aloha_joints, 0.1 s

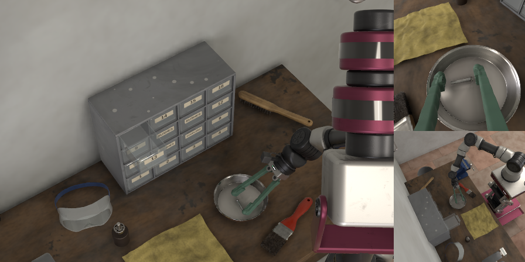R joints 66 84 47 97 -13 37 68, 499 -78 46, 13 74 -66, 99 -17 0, 54. Torso joints 324. Camera -264 580 1702, 51 -33 -80, -56 -83 -1
[1.145, 1.472, 0.827, 1.688, -0.232, 0.653, 1.190, 0.56, 0.324]

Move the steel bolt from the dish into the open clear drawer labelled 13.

[1.142, 1.484, 0.822, 1.677, -0.233, 0.653, 1.183, 0.56, 0.324]
